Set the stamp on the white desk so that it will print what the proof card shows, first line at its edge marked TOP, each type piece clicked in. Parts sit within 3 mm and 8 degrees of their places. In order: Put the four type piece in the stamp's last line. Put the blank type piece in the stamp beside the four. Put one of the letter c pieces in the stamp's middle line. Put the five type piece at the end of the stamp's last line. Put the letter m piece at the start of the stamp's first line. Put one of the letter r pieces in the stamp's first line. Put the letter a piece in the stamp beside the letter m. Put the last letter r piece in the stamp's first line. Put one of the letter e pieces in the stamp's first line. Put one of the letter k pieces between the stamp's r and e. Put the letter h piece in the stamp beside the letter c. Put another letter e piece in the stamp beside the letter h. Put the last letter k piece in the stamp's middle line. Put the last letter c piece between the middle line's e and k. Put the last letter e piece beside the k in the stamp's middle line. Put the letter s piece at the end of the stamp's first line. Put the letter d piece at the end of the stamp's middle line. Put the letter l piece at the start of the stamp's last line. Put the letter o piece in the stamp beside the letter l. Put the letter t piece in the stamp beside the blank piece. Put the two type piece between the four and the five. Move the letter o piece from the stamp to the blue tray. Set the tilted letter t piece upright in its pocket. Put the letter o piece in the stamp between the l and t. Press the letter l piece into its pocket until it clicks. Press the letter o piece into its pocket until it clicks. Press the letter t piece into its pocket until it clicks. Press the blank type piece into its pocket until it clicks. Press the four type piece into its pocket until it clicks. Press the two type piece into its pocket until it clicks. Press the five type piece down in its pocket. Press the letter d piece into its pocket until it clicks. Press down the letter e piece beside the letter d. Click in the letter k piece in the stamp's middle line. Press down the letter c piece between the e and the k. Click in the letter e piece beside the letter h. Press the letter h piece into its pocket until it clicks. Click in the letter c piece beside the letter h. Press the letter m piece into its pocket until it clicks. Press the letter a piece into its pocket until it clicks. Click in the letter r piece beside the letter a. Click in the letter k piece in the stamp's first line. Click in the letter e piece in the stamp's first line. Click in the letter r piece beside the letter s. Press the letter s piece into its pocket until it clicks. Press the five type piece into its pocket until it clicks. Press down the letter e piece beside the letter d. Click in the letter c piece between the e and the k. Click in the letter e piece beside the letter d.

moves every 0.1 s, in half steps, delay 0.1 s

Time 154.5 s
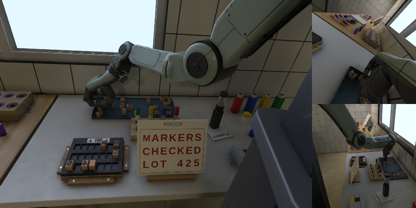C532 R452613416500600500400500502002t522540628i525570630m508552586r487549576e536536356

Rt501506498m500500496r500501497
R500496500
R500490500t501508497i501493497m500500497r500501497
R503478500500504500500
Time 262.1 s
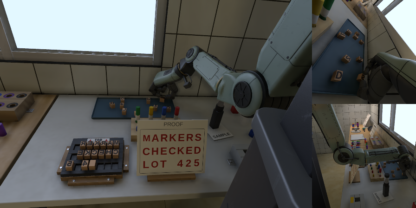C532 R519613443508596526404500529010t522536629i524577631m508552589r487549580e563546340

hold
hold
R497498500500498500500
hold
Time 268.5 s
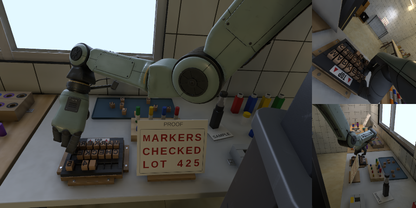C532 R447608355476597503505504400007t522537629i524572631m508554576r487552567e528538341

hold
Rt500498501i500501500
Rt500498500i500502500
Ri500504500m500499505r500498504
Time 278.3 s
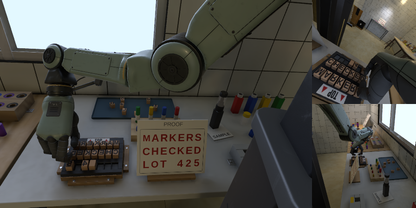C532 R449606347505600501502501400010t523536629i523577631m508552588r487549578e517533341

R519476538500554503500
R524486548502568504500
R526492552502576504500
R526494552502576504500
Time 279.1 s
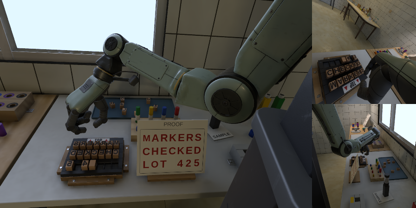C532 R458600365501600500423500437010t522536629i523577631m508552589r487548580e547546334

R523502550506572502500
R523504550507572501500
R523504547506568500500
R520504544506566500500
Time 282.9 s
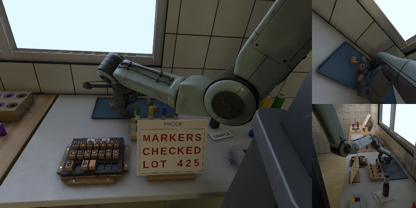C532 R479613412514599499506500600006t522538629i524573631m508552582r487549574e544545334

R500494500t501508497m500501497r500501497
R500484497
R499462489500498500500m500501498r500501497
R503444473
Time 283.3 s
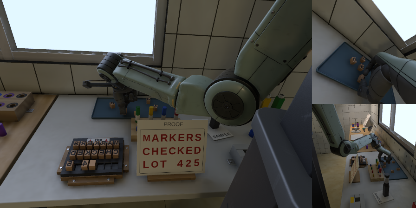C532 R479612411514599499506500600006t522537629i524573631m508553578r487550570e545545333

R503446436499498502500
R505460400497496503500
R505472382497494503500m500501499r500501499
R506482378497494503500
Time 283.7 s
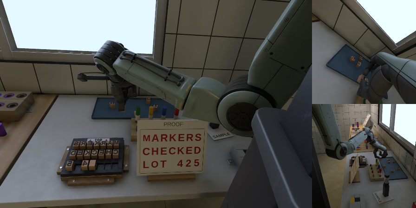C532 R479601398512599499504501600007t522537629i524573631m508554577r487551568e551547327

R506488378495494503500
R506494378495496503500
R506500378495496503500
R506504378495494503500
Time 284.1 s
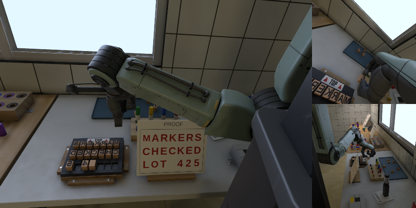C532 R480597375509600498500502600007t522537629i524573631m508555576r487552567e562549319

R506508388493494502500
R505514403493496502500
R504522429
R501524453496498502500
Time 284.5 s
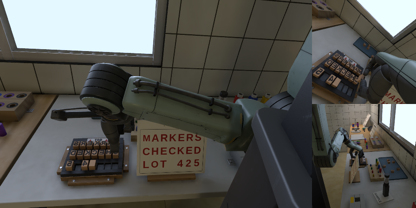C532 R482599347507600496496504600007t522537629i524573631m508555576r487552567e569549318

R500518476
R501512493
hold
hold
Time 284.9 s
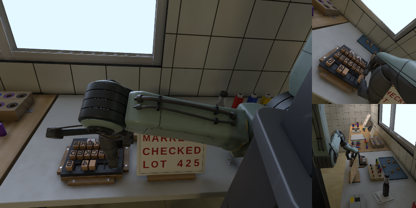C532 R482602341506600495495505600007t522538629i524573631m508555576r487552567e570549318

hold
hold
hold
R500504500500498500500
R502508501
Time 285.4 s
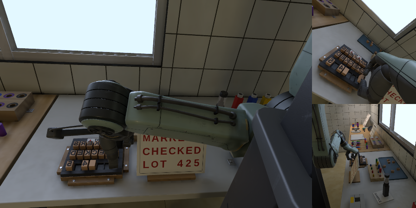C532 R482603341506600495495506600007t522537629i524573631m508555576r487552567e570549318

R502514501500498500500
R500518500
R500516500
R500514500
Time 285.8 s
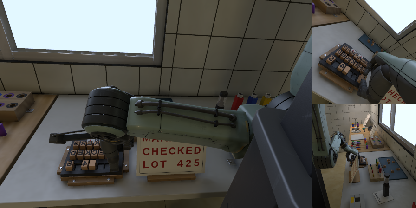C532 R482606341506600495494506600007t522537629i524573631m508555576r487552567e571549318

R500510500
R500506500
hold
R500502500
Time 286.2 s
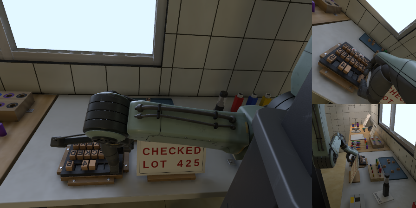C532 R482608341506600495494506600007t522537629i524572631m508555576r487552567e571549318

hold
hold
hold
Rt501505498i501496499
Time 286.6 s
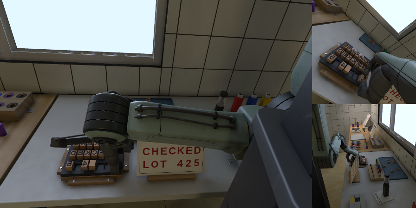C532 R482608341506600495494506600007t522537629i524572631m508555576r487552567e571549318

Rt500499500i500499500
Ri500501500
Rt500499500
Rt500499500i500502500
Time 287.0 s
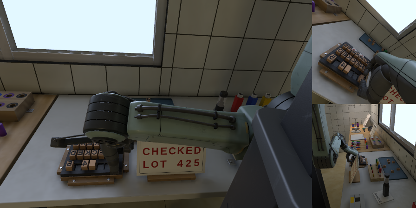C532 R482608341506600495494506600008t523536629i524572631m508555576r487552567e571549318

Rt500498500i500503500
Ri499504500
hold
R500498500i499503501
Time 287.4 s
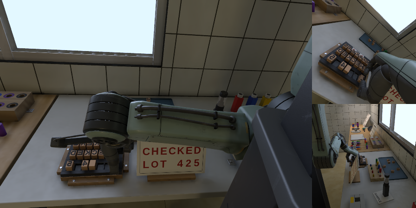C532 R482608341506600495494506600011t522535629i524575630m508555576r487552567e571549318

R500490500
R497480513500498500500
R491470537501494498500t500501500m500499505r500498505
R486470565502488494500i500499499m500498509r500497507
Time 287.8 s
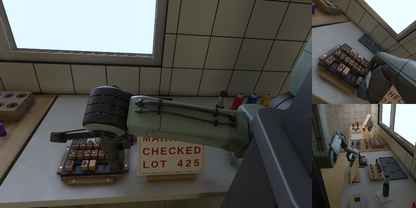C532 R482605343506600495492506600012t522535629i523578631m508554576r487552567e571549318

R480478592502482491500t500501499m500498509r500498509
R474486608504478493500m500500507r500499507
R472492617507478492500m500500504r500500505
R473498618507478492500m500500503
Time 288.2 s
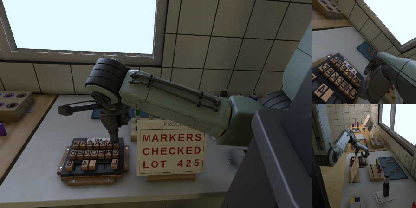C532 R477601364513599498478505598010t523536629i523577630m508552587r487549578e566549318

R473502618507476492500
R473504618508476494500
R473506618508476494500
R473512618508476494500
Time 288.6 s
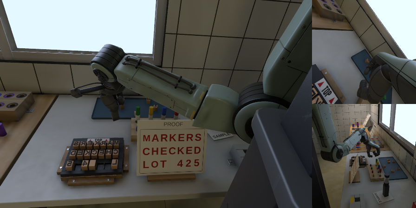C532 R472601387518598503464504593010t522536628i523577630m508552589r487549579e555548323

R473516618510476495500
R476522609510478495500
R478528598510480495500
R485532572507486498500
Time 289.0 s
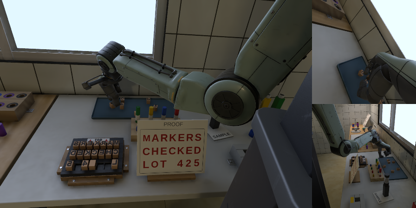C532 R466605415523597512447502585010t522536628i523577630m508552589r487549579e545545334

R491536537504492501500
R497532513
R499520502
R498508499
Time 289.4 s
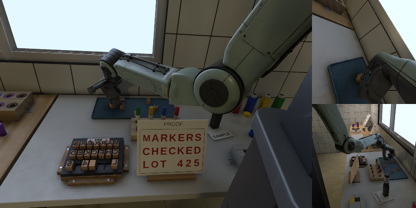C532 R465612423523596515442501582010t522536628i523577630m508552589r487549579e540543340

R498504499
hold
hold
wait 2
Rt500503500i501497500
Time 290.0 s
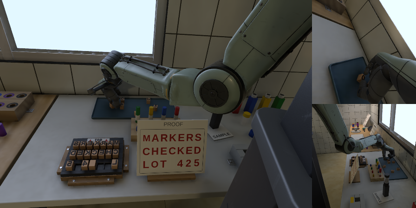C532 R465613423522596516442500582010t522536628i523577630m508552589r487549579e540543340

Rt500504500i501495500
Rt500504500
Rt500498500i499500500
Rt500501499i500498499m500500499
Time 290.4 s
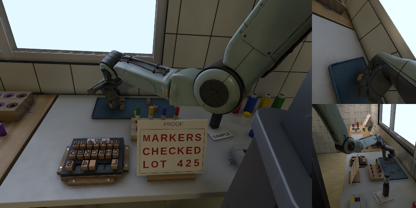C532 R465613423522596516442500582006t522538629i524574631m508552589r487549579e540543339

Rt500502498i500497498m500500497r500500497
Rt500503499m500500496
Rt500504499i501496498m500500496r500500496
Ri501495498m500500496r500500497
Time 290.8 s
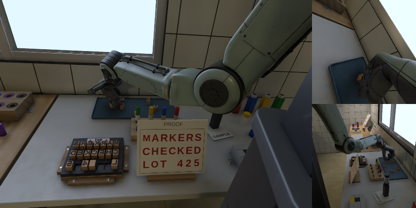C532 R465613423522596516442500582006t522538628i524574630m508552586r487549577e540543339

Rt501505498m500500496r500500497
Rt501506498i501494498m500500496r500500497
R500496500i501493497m500500496r500501497
R500490500t500507497r500501497
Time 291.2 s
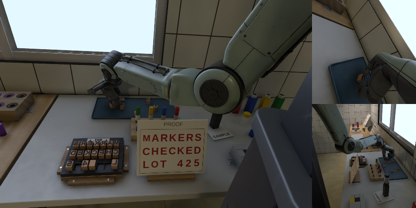C532 R465613423522596516442500582006t522538628i524573630m508552581r487549573e540543339

R498474496501496498500t500508497i501492497m500501497r500501497
R496454489500488500500
R491450476500476500500t501508497m500501498r500501498
R486464458498460499500
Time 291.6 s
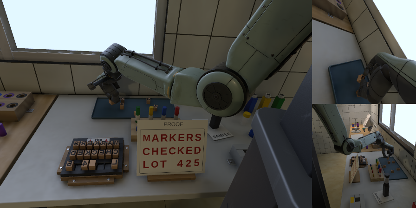C532 R464606421521596518437500578006t522538629i524573631m508553577r487550569e541544338

R481478446497448500500
R482482442497444500500
R485486439497444500500
R487490436499444502500
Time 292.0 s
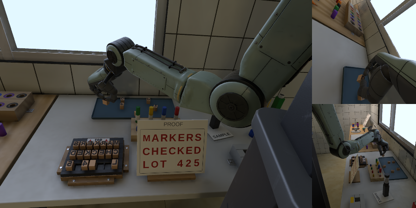C532 R460600410514596524412501548007t522538629i524573631m508554576r487551568e548546333

R489492434499444502500
R493492430497442500500
R495492427496440499500
R501496423496438499500
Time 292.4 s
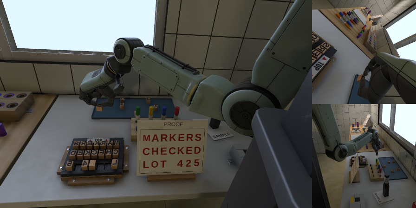C532 R457598395503596527400501506007t522538629i524573631m508554576r487551568e553547329

R503496420496436499500
R509496417496434499500
R516498415496432499500
R520500414496430499500
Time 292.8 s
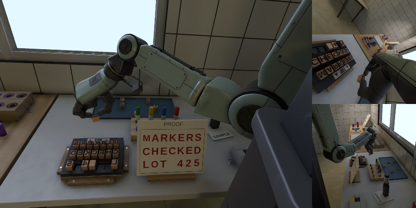C532 R458597379492596525407502464007t522538629i524573631m508554576r487551568e556548327

R524500415497428497500
R530502417497428497500
R535504421497428497500
R539506425498428496500
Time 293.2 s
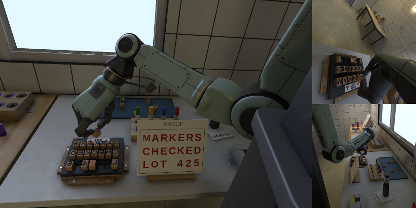C532 R464597358480597516444502417007t522538629i524573631m508554576r487551568e557548326

R541510432498432496500
R539514441497436495500
R533516454497448495500
R525518469498462496500
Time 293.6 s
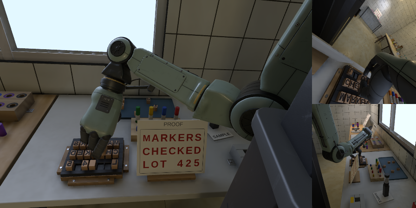C532 R472599343476597505491503400007t522538629i524573631m508554576r487551568e556548326

R516518482498476499500
R507512492498490499500
R501508498
hold
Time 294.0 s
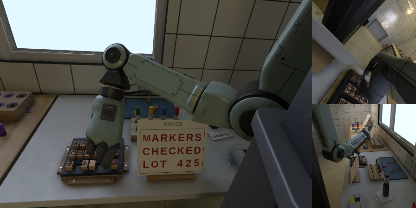C532 R475602339477597501506502400007t522538629i524573631m508554576r487551568e555548325

hold
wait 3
R500504500500502500500
R500508500
R500512500501502498500
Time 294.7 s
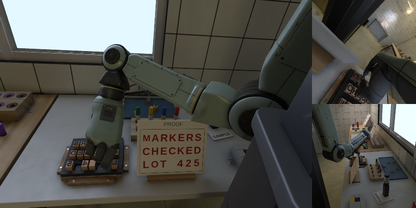C532 R475603339477597501505502400007t522537629i524573631m508554576r487551568e555548326

R500516500
R501516498
R502512501
R502508501
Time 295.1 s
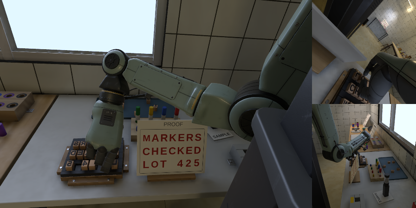C532 R475606339478598502504503400007t522537629i524573631m508554576r487551568e555548325

R500506500
hold
hold
Rt501506497i501495497
